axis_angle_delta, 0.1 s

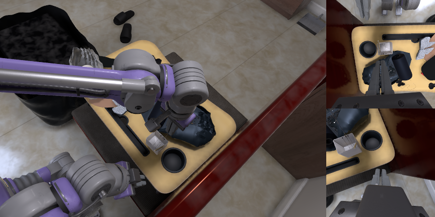R 323 -214 317, 38 -18 -91, -42 -91 0, 5. L 470 -165 396, 0 0 -100, -7 100 0, 2. Camera 265 -278 943, 38 29 -88, 75 -65 11

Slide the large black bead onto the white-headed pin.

right gripper: 0.7
left position: 0.0 0.0 0.0; gripper: 0.0
